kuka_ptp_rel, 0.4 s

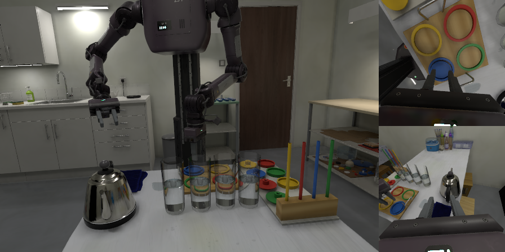R joints -32 56 -17 115 -8 -2 33, 397 -190 240, 65 54 -53, 64 -77 0, 40. L joints -21 9 -25 98 4 -75 100, 294 114 83, 1 0 -100, 98 -21 1, 30. Torso joints 933. Base. Camera 1125 280 395, -95 -22 -22, -21 98 -4

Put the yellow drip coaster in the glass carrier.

R: PTP_REL {A1 0.10, A2 0.00, A3 0.00, A4 -0.12, A5 -0.09, A6 0.09, A7 0.07}
L: PTP_REL {A1 -3.52, A2 -6.25, A3 21.03, A4 3.81, A5 -10.05, A6 -1.87, A7 -11.86}
